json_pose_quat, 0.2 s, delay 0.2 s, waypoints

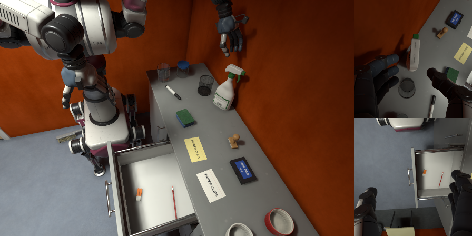R 459 28 538, 0 0 -100, 0 100 0, 126, tips 0 -75 145, 23 74 147, 0 74 147, -23 74 147. L 299 651 553, 44 24 -86, 48 -88 0, 49, tips 0 34 145, 23 -33 146, 0 -33 146, -23 -33 146. Camera 973 129 1026, -58 25 -77, 31 95 8
{"right": {"position": [0.459, 0.028, 0.538], "rotation": [0.000, 0.000, -1.000, 0.000], "gripper": 0.126, "thumb": [0.000, -0.075, 0.145], "index": [0.023, 0.074, 0.147], "middle": [0.000, 0.074, 0.147], "ring": [-0.023, 0.074, 0.147]}, "left": {"position": [0.299, 0.651, 0.553], "rotation": [0.063, -0.935, -0.240, -0.252], "gripper": 0.049, "thumb": [0.000, 0.034, 0.145], "index": [0.023, -0.033, 0.146], "middle": [0.000, -0.033, 0.146], "ring": [-0.023, -0.033, 0.146]}}

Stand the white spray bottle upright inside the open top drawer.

{"left": {"position": [0.304, 0.652, 0.547], "gripper": 0.050, "thumb": [0.000, 0.032, 0.145], "index": [0.023, -0.031, 0.147], "middle": [0.000, -0.031, 0.147], "ring": [-0.023, -0.031, 0.147]}}
